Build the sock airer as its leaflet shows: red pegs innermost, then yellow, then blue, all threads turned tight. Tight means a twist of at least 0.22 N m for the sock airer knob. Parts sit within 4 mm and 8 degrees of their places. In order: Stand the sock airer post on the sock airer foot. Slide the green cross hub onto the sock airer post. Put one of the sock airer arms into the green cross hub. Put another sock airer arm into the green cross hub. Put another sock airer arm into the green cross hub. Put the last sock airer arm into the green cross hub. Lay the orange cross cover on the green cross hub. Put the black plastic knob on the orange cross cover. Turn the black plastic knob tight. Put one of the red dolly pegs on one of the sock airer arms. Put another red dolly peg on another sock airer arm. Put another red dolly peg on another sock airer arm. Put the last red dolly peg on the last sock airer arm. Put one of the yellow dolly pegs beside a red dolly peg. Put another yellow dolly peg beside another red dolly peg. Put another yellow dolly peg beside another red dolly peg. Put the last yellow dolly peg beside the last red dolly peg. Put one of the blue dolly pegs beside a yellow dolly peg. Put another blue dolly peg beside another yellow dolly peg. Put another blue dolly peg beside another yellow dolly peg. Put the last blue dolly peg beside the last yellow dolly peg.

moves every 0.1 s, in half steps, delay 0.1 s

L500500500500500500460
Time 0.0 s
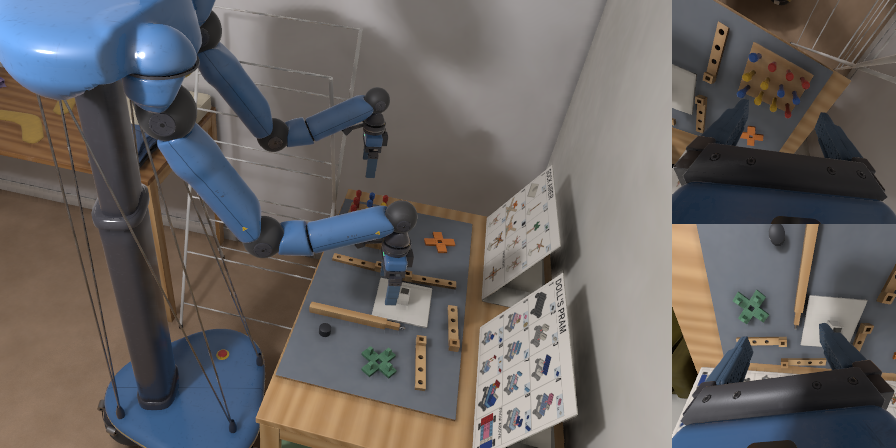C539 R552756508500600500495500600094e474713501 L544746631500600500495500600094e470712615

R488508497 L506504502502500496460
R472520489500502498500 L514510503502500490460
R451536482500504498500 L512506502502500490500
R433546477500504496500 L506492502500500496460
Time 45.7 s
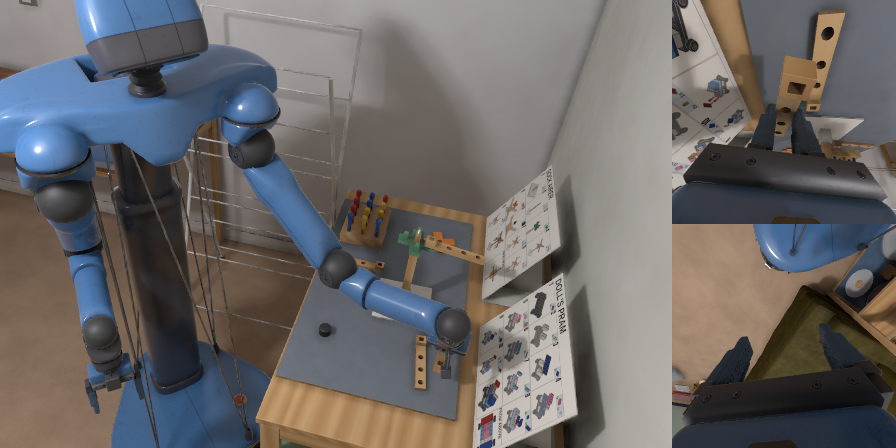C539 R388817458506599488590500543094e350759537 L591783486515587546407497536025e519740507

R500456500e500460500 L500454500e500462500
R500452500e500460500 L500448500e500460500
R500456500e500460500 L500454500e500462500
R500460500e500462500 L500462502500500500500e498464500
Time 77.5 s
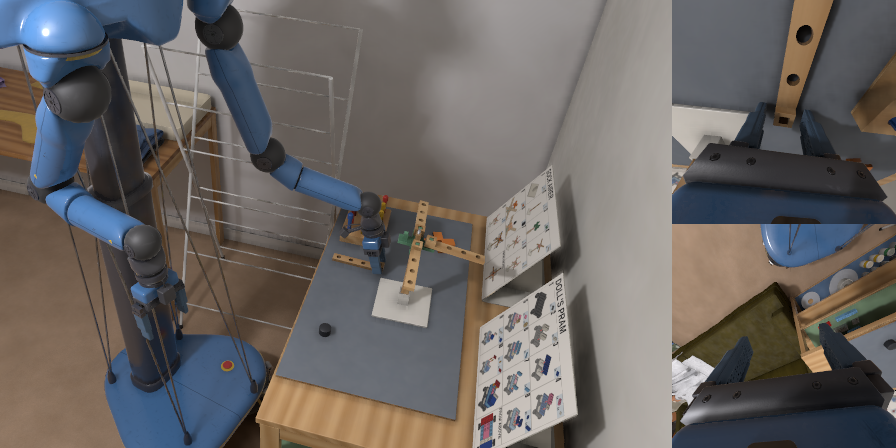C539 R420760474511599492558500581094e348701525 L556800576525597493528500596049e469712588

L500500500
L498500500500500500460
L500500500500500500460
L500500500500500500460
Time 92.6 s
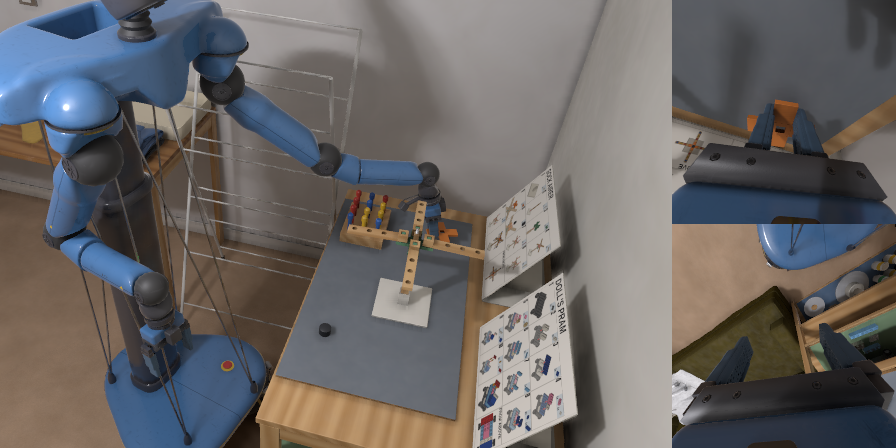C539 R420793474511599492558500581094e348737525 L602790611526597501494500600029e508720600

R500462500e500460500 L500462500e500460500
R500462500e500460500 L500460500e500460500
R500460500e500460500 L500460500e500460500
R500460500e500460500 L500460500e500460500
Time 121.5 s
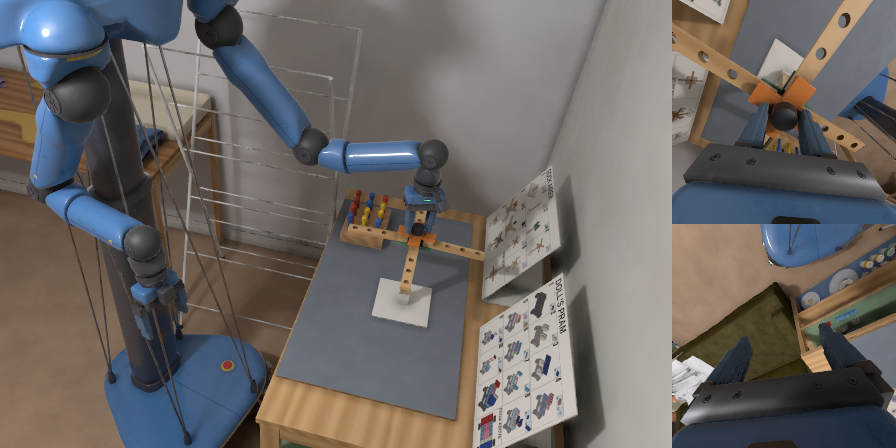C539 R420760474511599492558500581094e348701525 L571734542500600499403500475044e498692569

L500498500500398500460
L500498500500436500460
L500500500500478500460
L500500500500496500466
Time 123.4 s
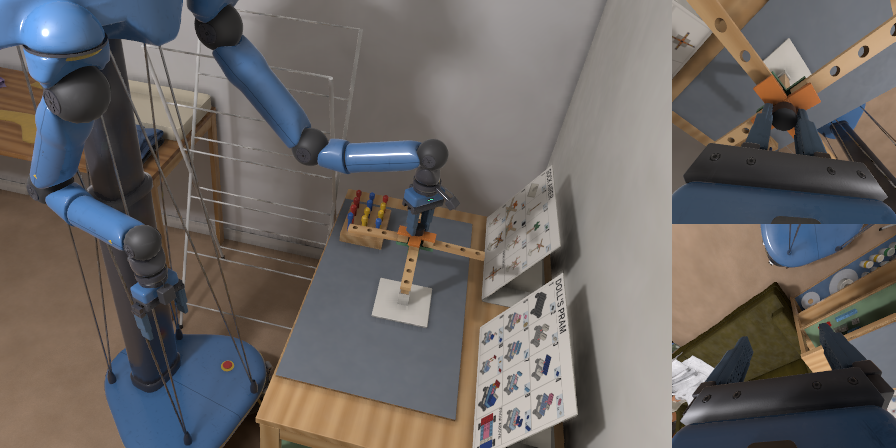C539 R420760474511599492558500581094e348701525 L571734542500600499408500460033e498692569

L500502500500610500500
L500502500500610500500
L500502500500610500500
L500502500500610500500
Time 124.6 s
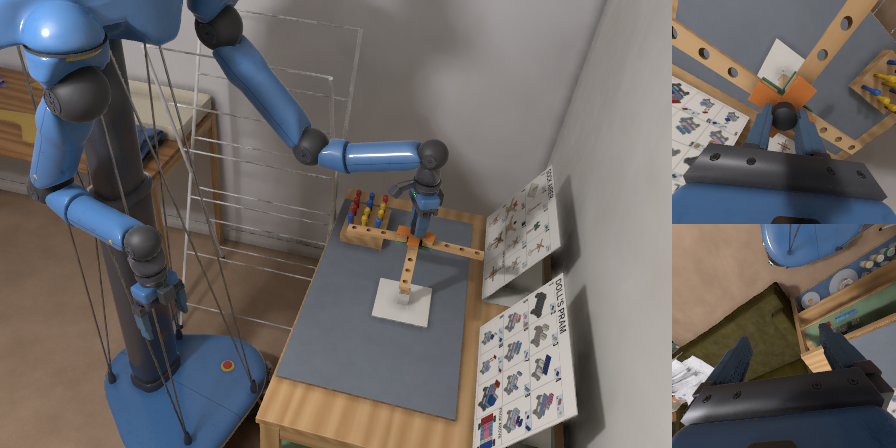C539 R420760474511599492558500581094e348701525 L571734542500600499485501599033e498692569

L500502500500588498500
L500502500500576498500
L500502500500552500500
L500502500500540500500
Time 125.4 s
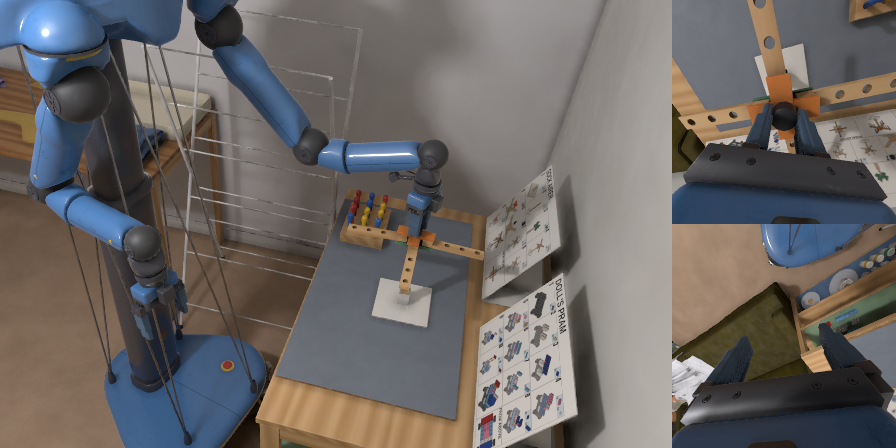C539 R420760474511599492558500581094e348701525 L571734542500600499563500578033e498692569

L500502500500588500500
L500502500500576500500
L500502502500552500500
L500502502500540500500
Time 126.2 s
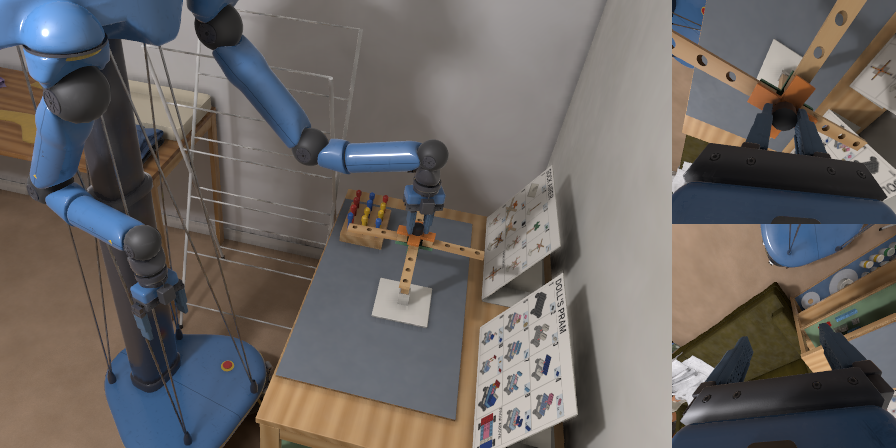C539 R420760474511599492558500581094e348701525 L571734542500600500599500511033e498692569

L500502502500594500500
L500502500500606498500
L500502500500608498500
L502502500500608500500
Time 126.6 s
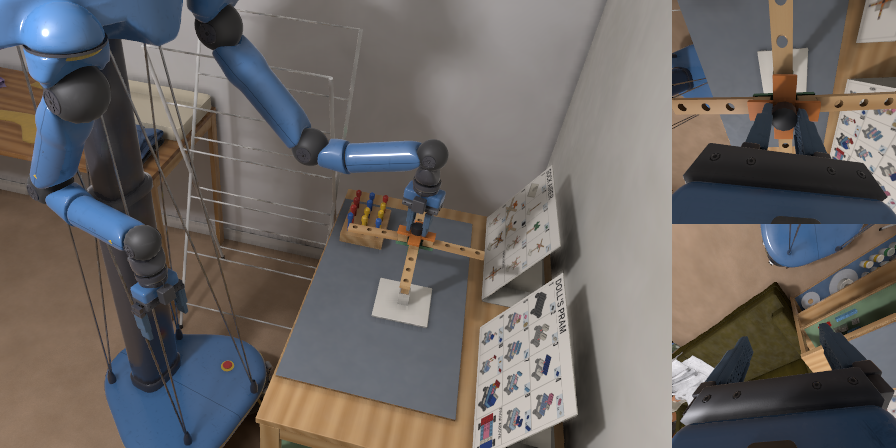C539 R420760474511599492558500581094e348701525 L571734542500600499585499447033e498692569

L502502500500604500500
L500502500500578498500
L500502500500552498500
L500502500500540500500
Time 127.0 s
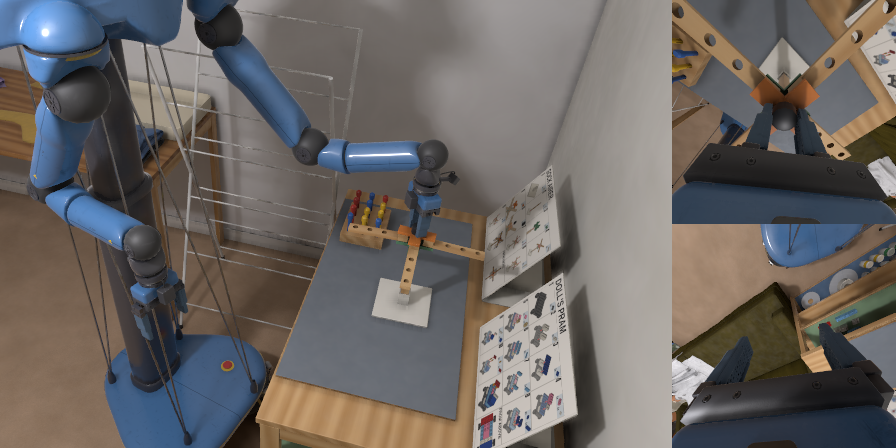C539 R420760474511599492558500581094e348701525 L571734542500600500528499404033e498692569

L502502500500536500500
L502502500500534500500
L500502500500532500510
L500502500500520500500
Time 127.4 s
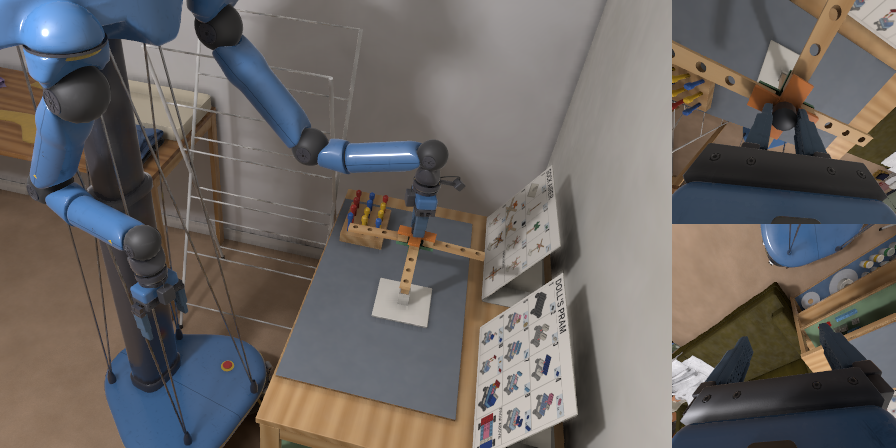C539 R420760474511599492558500581094e348701525 L571734542500600500500500400033e498692569

L500502500500508500500
hold
hold
hold
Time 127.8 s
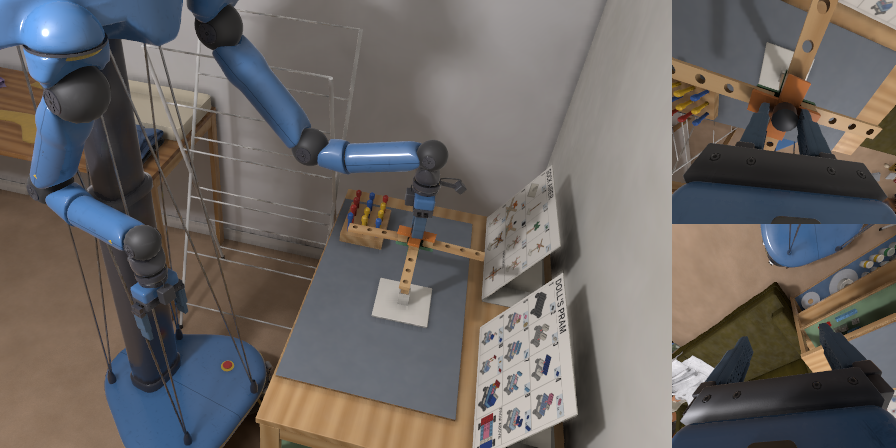C539 R420760474511599492558500581094e348701525 L571735542500600500490500401043e498692569

L500498500500492500500
L500498500500454500500
L500500500500412500500
L500500500500394500500
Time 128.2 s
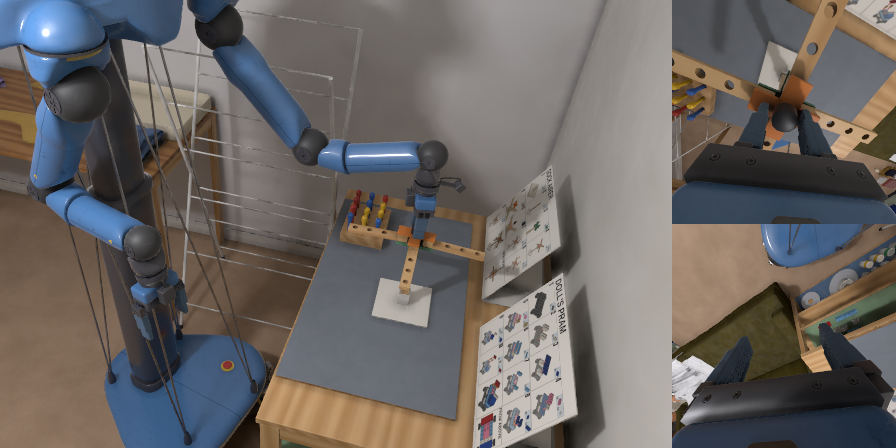C539 R420760474511599492558500581094e348701525 L571735542500600500505500400043e498692569

L500500500500392500500
L500500500500392500500
L500500500500392500500
L500498500500392500500
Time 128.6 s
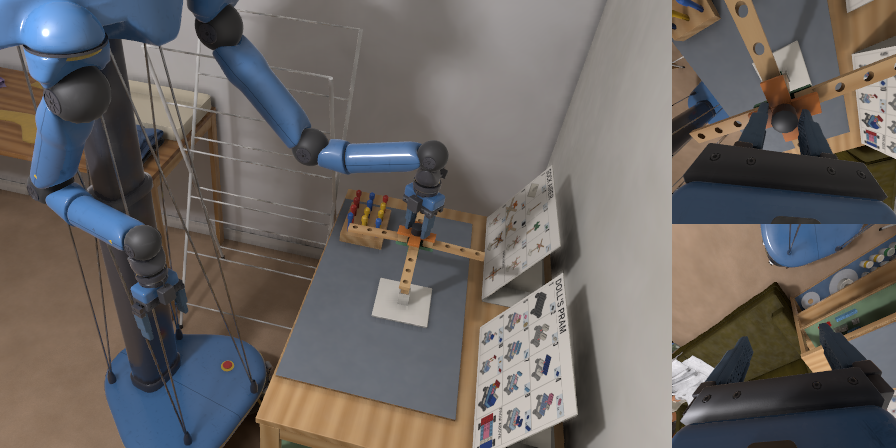C539 R420760474511599492558500581094e348701525 L572735542500600500576500434043e498692569

L500498500500392500500
L500500500498392500500
L500500500498392500500
L498500502500392500500
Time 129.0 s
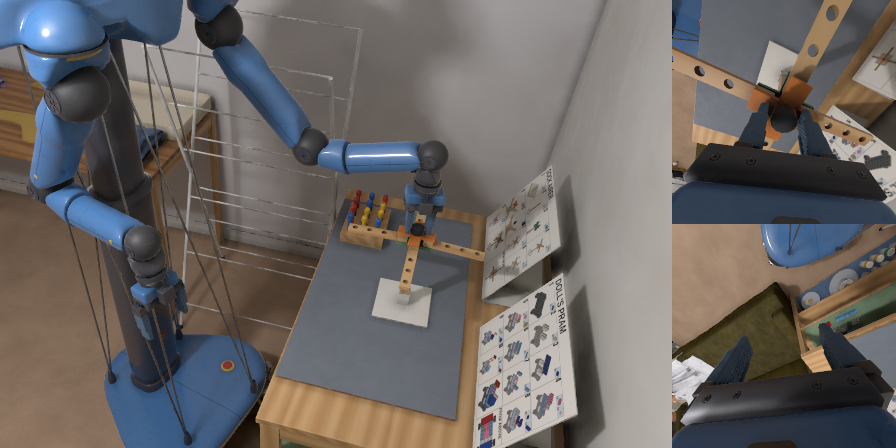C539 R420760474511599492558500581094e348701525 L572735542500600500599500510043e498692569

L498498500500390500500
L500500500500390502500
L500500500500392502500
L500498500500392500500
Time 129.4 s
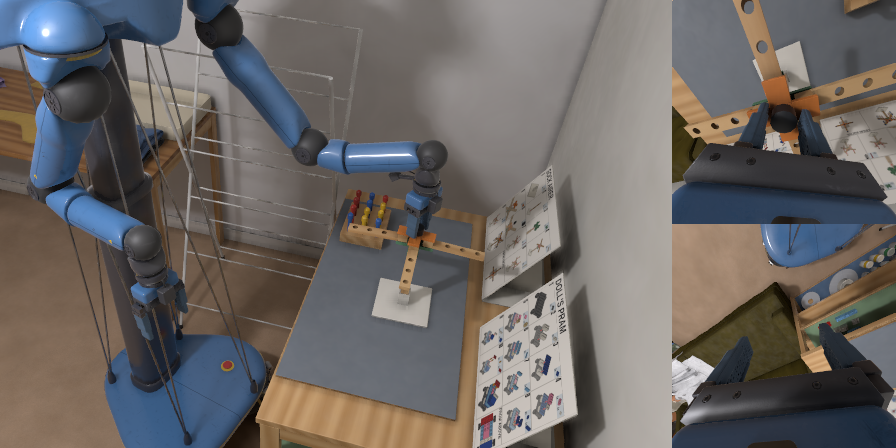C539 R420760474511599492558500581094e348701525 L571735542501600500568500574043e498692569

L500500500498392500500
L500500500498392500500
L500500500500392500500
L500498500500392500500
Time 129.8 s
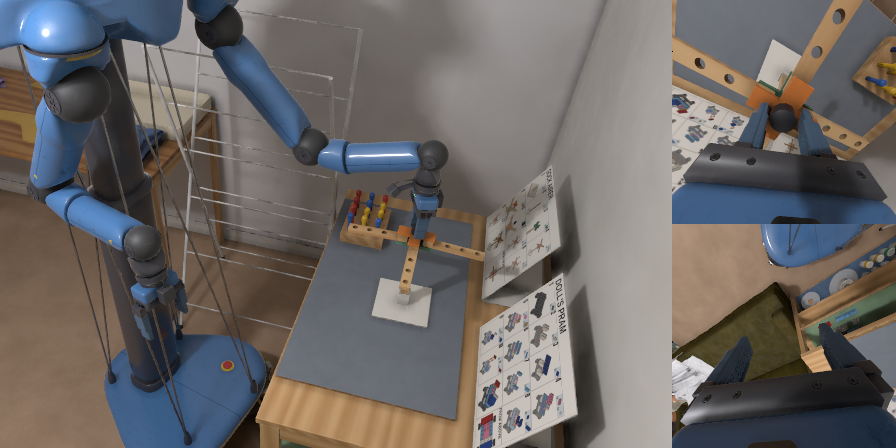C539 R420760474511599492558500581094e348701525 L572735542500600499482501598043e498692569

L500498500500396500500
L500500500500422500500
L500500500500450500500
L498500500498462500500
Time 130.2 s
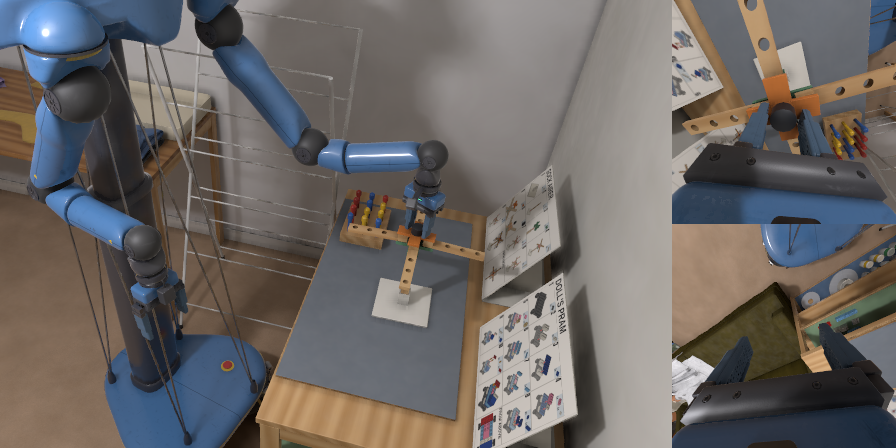C539 R420760474511599492558500581094e348701525 L572735542500600500421501562043e498692569

L498500500498464500500
L500500500500464500500
L500498500500460500500
L500498500500436500500
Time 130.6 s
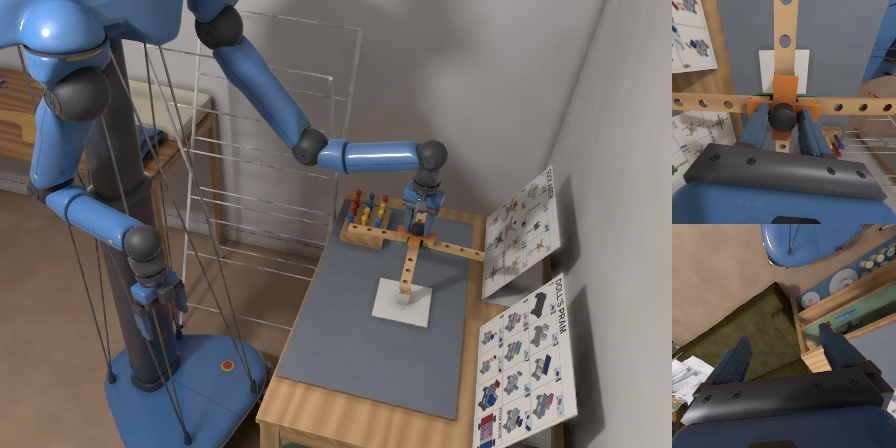C539 R420760474511599492558500581094e348701525 L571735542500600499407501537043e498692570

L500500500500408500500
L500500500500394500500
L500500500500392500500
L500500500498392500500
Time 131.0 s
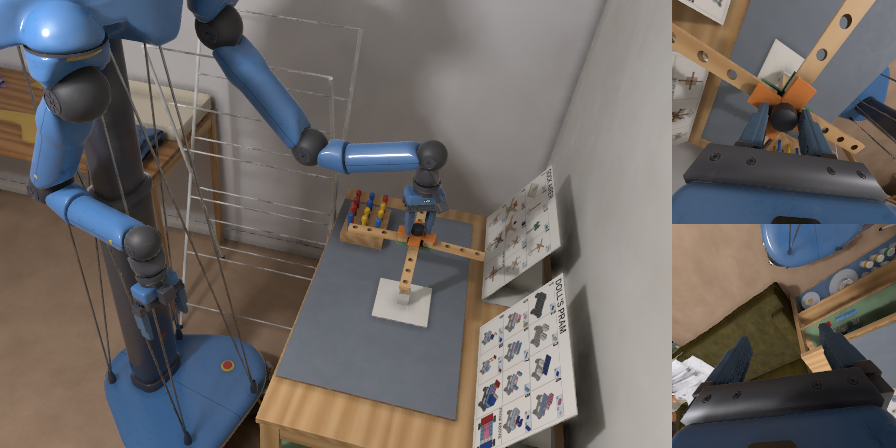C539 R420760474511599492558500581094e348701525 L571735542501600499403501475043e498692569

L500498500498400500460
L500498502500436502460
L500500500500476500460
L500500500500494500461
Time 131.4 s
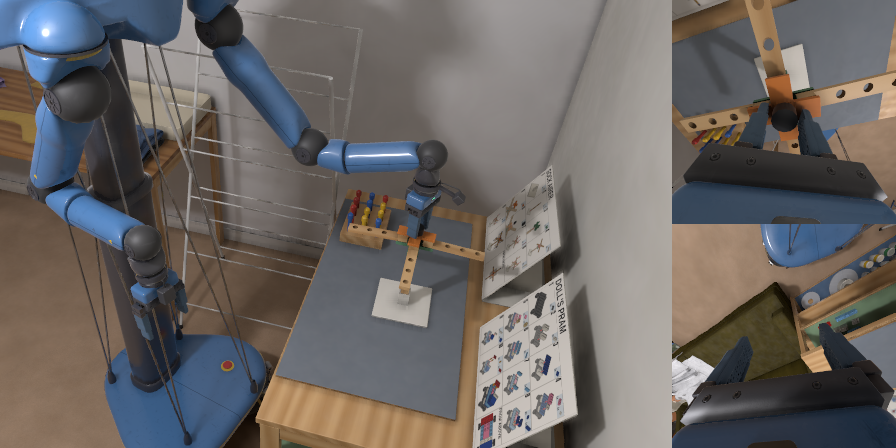C539 R420760474511599492558500581094e348701525 L572735542500600499440500420039e498692569

hold
hold
hold
hold
L498500500500546500500
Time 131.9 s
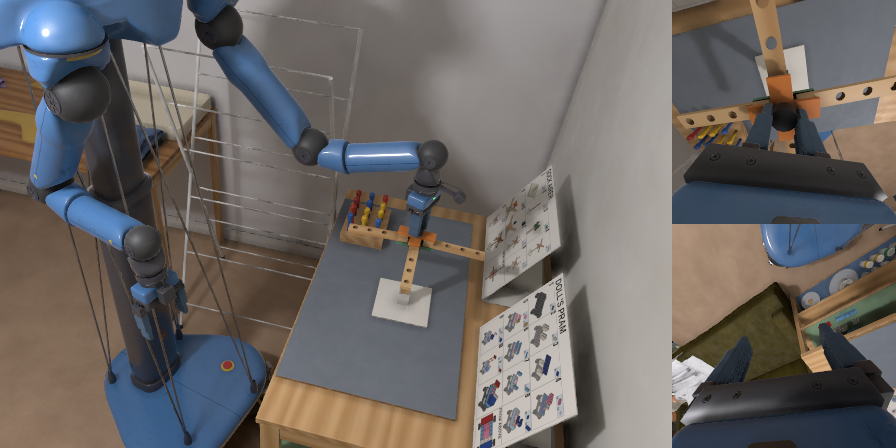C539 R420760474511599492558500581094e348701525 L572735542501600499442500418033e498692569

L498500500500592500500
L500500500500608500500
L500500500502608500500
L500500500502610500500
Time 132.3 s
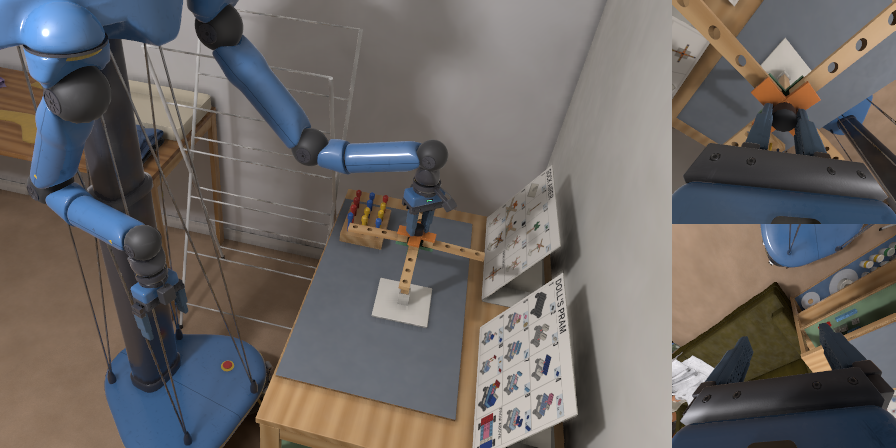C539 R420760474511599492558500581094e348701525 L571735542500600499405500470033e498692570

L500500500500608500500
L500500502500608500500
L500500500500610498500
L500500500500610498500
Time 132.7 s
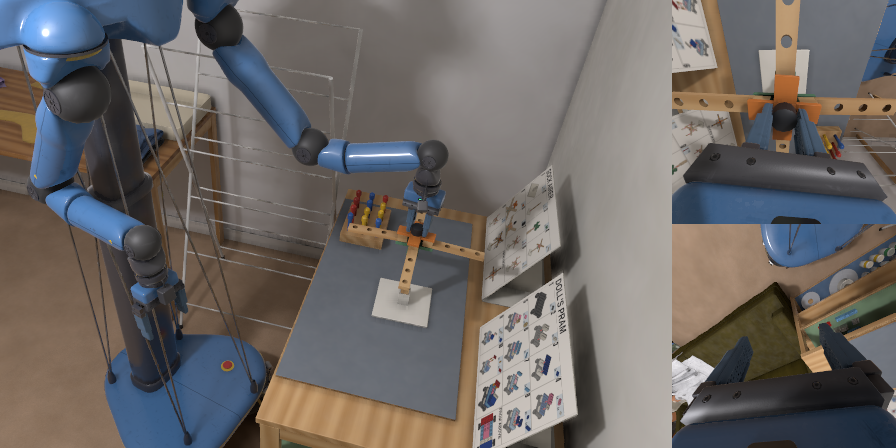C539 R420760474511599492558500581094e348701525 L571735542500600499413501549033e498692569

L500500500502608498500
L500500500502608498500
L500500500500610498500
L500500500500610500500
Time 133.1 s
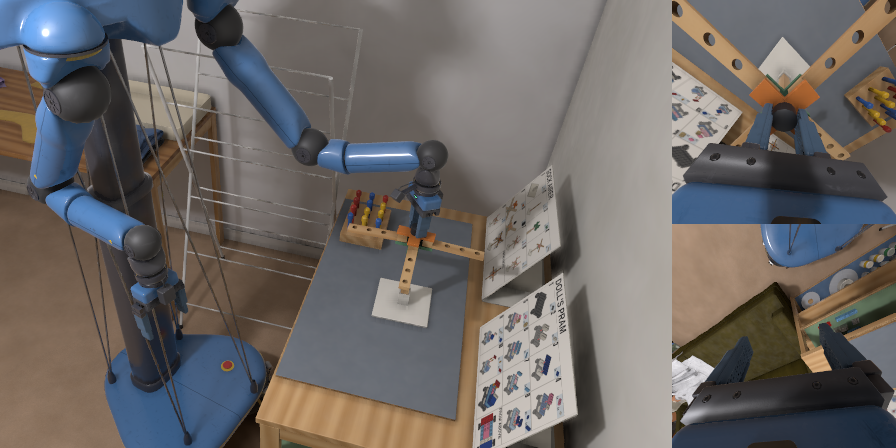C539 R420760474511599492558500581094e348701525 L571735542501600499477501597033e498692569

L500500500500608500500
L500500500500608498500
L500500500500610498500
L500500500500610498500
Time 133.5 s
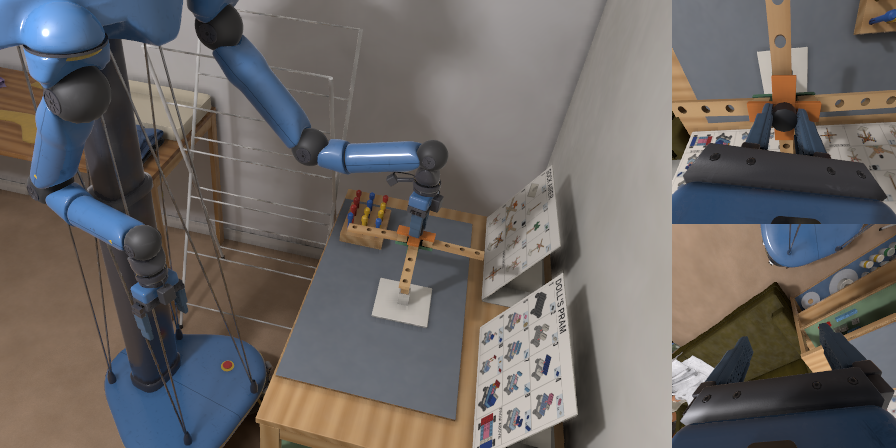C539 R420760474511599492558500581094e348701525 L571735542500600499556500583033e498692569

L500500500502608498500
L500500500502608498500
L500500502500608500500
L502500502500608498500
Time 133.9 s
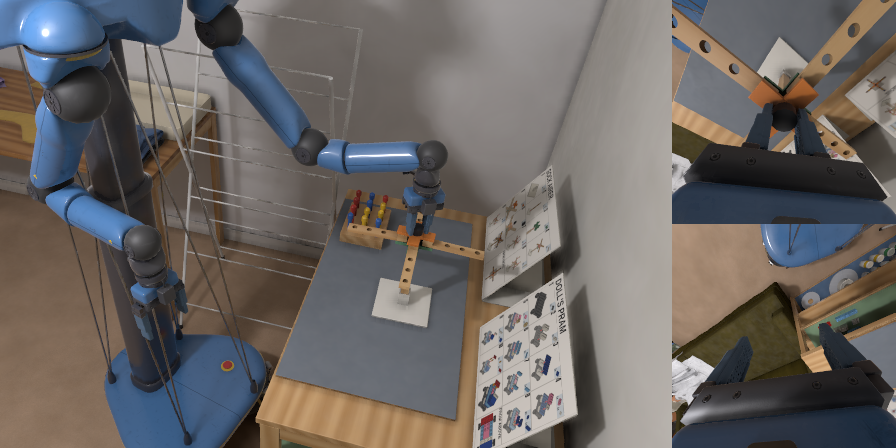C539 R420760474511599492558500581094e348701525 L571735542500600499599500516033e498692569

L500500500502610498500
L500500500502610498500
L500500500500608498500
L502500500500608498500
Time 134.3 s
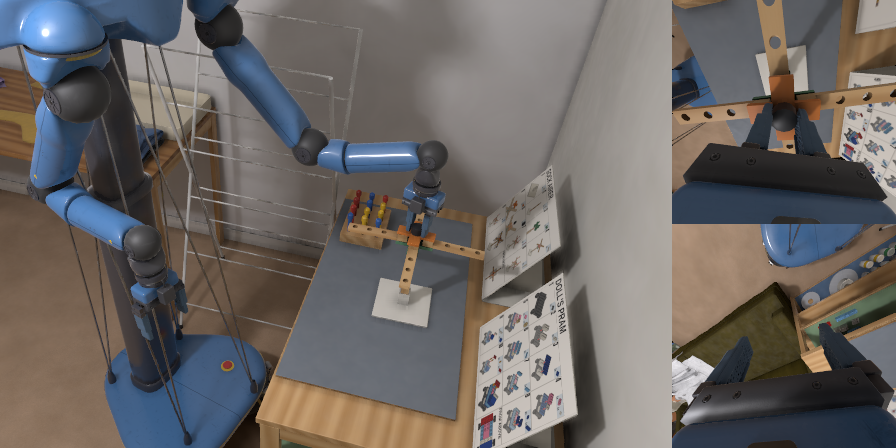C539 R420760474511599492558500581094e348701525 L571735542500600499578500438033e498692569

L502500500500610498500
L500500500500610498500
L500500500500600498510
L500500500500562498500
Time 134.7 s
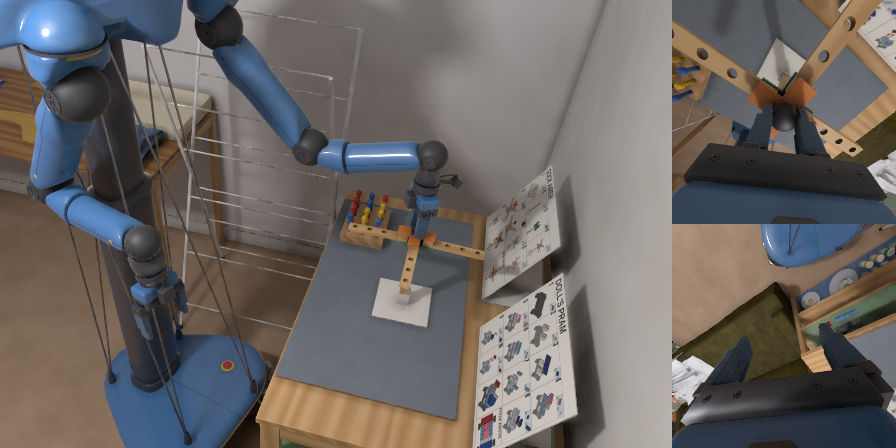C539 R420760474511599492558500581094e348701525 L571735542500600500509500400033e498692569

L500500500500522500500
L500500500500504500500
L500500500500492500500
L500500500500454500500
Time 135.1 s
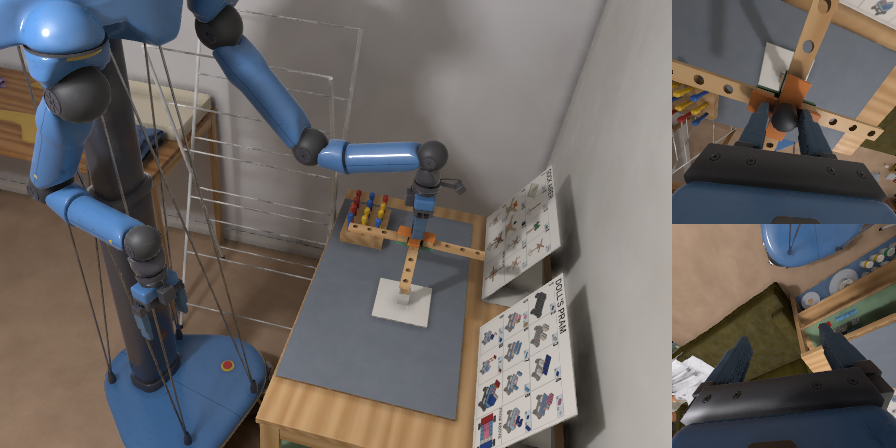C539 R420760474511599492558500581094e348701525 L571735542500600500491500400043e498692569

L500500500498412500500
L500498500498394500500
L500500500500390500500
L500500500500390500500
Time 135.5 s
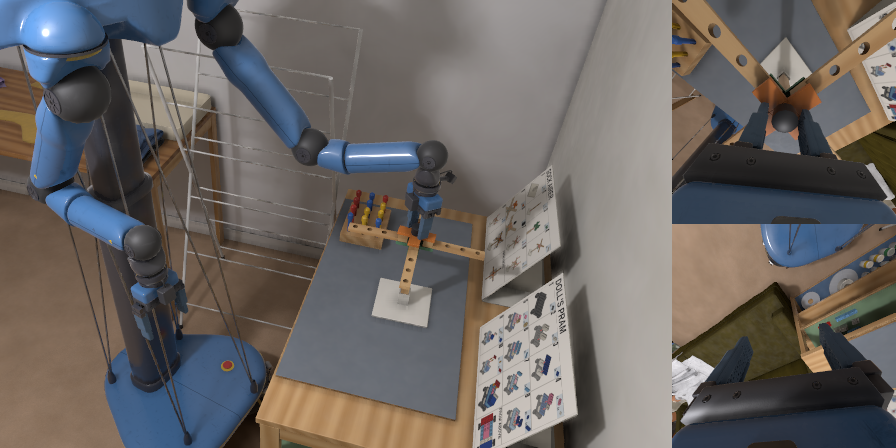C539 R420760474511599492558500581094e348701525 L571735542501600499552499415043e498692570

L500500500500390500500
L500498500500390502500
L500498500498390502500
L500500500498390500500
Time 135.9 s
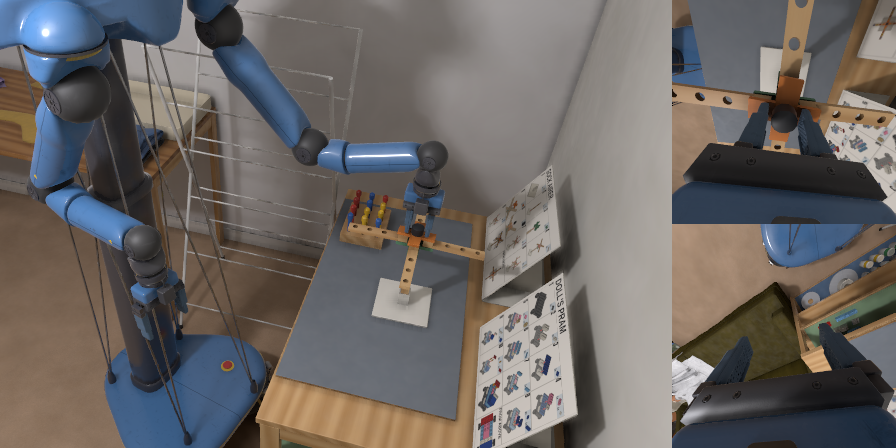C539 R420760474511599492558500581094e348701525 L572735542500600499598500481043e498692569

L498500500500390500500
L498498500500390500500
L500500500500390500500
L500500500500390502500
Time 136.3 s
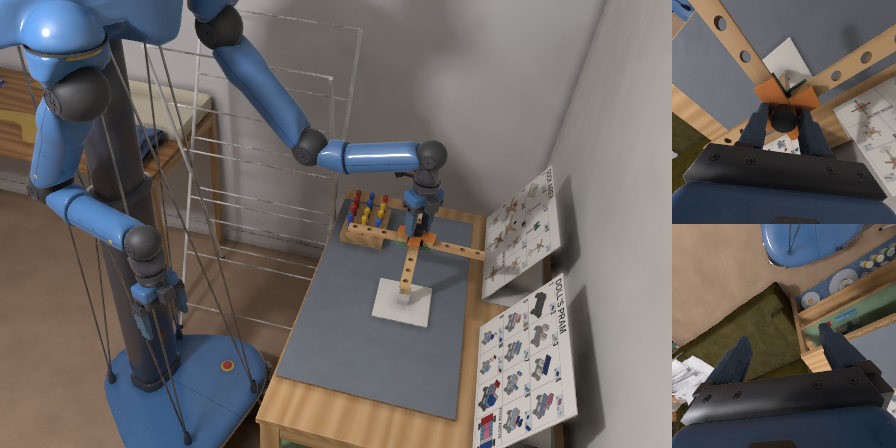C539 R420760474511599492558500581094e348701525 L571735542501600499580500560043e497692569

L500500500498390502500
L500500500498390500500
L500500502500390500500
L500498500500390500500
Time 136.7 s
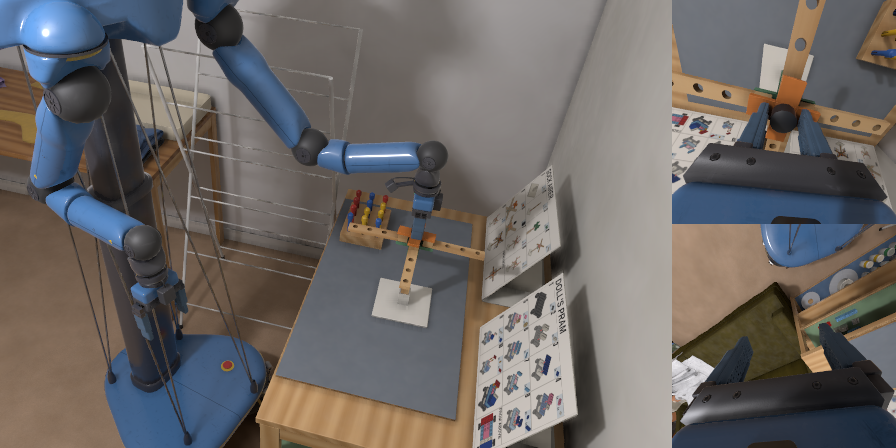C539 R420760474511599492558500581094e348701525 L571735542501600499519501598043e498692569

L500498500498390500500
L500498500498390500500
L500500500500390500500
L500500500500390502500
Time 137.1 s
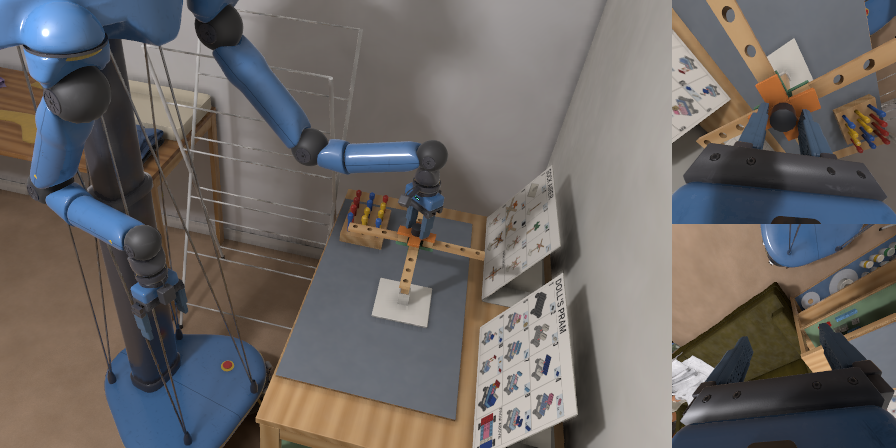C539 R420760474511599492558500581094e348701525 L572735542501600499432501574043e498692570

L500500500498390500500
L500500500498390500500
L498500500500396500460
L498498500500434500460
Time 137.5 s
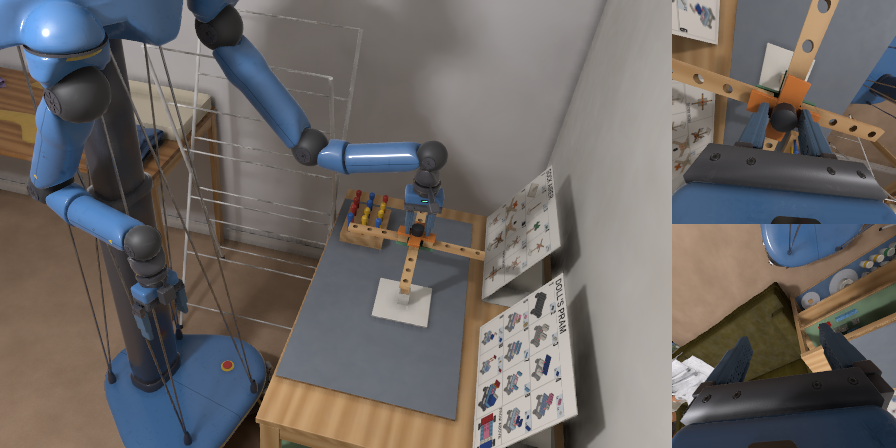C539 R420760474511599492558500581094e348701525 L572735542501600499400501500043e498692570

L500498500500476500460
hold
hold
L500500500500500500467
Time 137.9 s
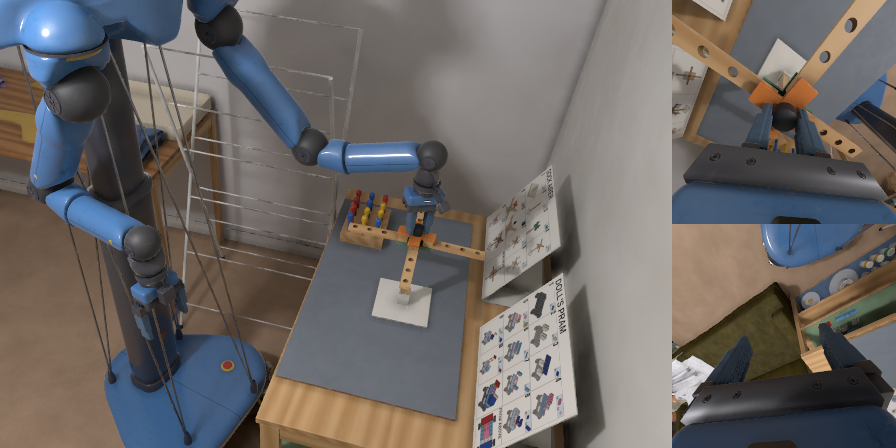C539 R420760474511599492558500581094e348701525 L572735542501600500402501480033e498692569

hold
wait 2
L500500500500544500500
L500500500500586500500
L498500500500600500500
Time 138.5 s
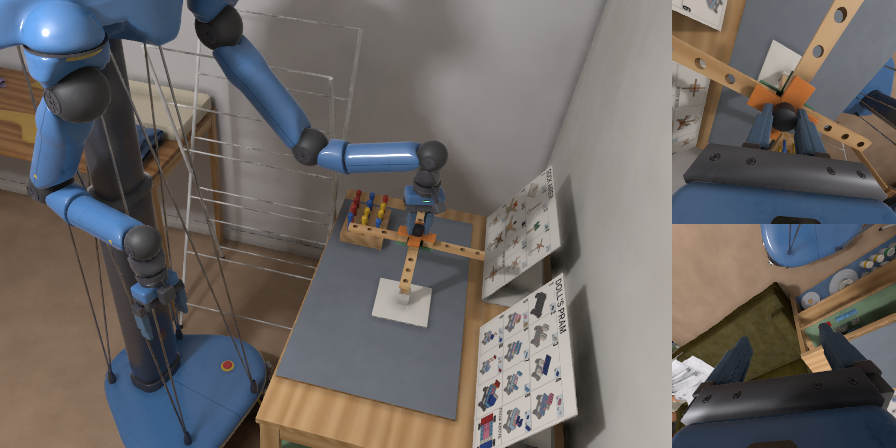C539 R420760474511599492558500581094e348701525 L572735542501600499400501503033e498692569

L498500500500596500500
L500500500500574500500
L500500500500548500500
L500500500500536500500
